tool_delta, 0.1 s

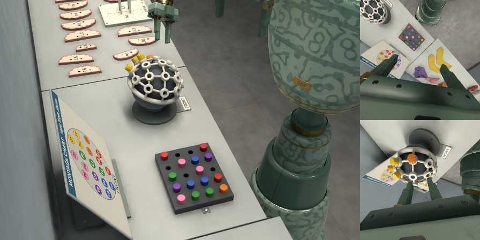R -45 930 1417, -2 62 -78, 76 51 39, 37. L 150 547 910, 0 100 0, 74 0 -67, 110. Base. Camera 1959, 1 69 73, 100 -2 0

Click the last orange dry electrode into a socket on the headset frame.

R465505506498503488500 L500500500500500500500 B500500500
